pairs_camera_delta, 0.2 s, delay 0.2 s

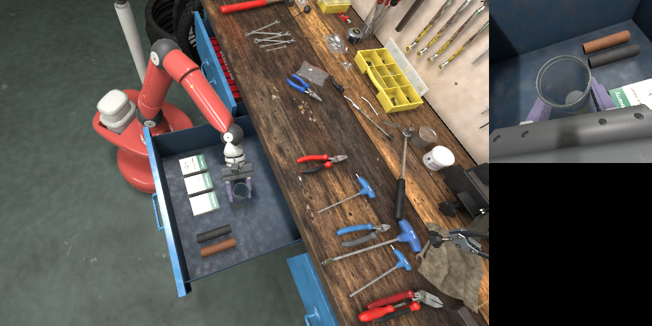R -16 120 874, 11 95 28, -96 18 -21, 57. Camera 930, 12 -43 -90

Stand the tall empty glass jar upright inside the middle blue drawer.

position x=-1 y=+2 z=+6 rotation rx=+0.3 ry=+0.3 rz=+0.3 grip=-10
